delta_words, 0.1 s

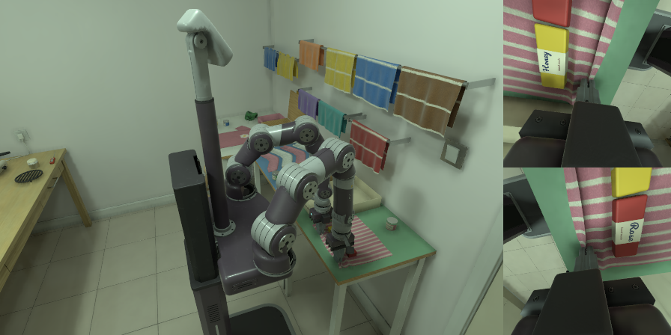R 286 914 822, 1 100 0, 96 -1 29, 2. L 248 914 980, 0 100 0, -96 -1 -30, 2. Base. Camera 927, -3 50 86, 100 6 0

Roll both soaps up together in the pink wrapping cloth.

R right 1 up 3 tipleft 1 open 1 L right 2 up 3 tipleft 1 open 1 B500500500
